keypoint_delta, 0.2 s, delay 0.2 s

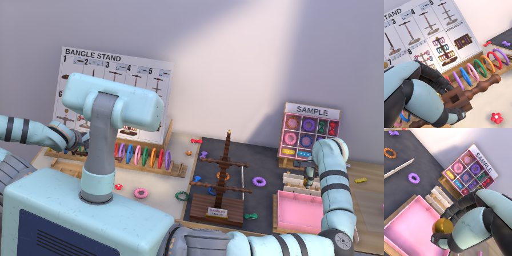R 424 866 1117, 0 100 0, 14 0 99, 21, tips 14 23 104, 18 56 105, 3 57 105. L -221 920 1255, 41 90 13, -12 20 -97, 26, tips 13 -19 104, 17 -58 105, 3 -59 105. Base. Camera 1801, 5 53 84, 100 -9 0

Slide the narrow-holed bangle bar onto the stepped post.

R500500500502500514498500485t502516495i499489497m500496499 L585447490500498505497507477t502478493i500515495m500508497 B500500500
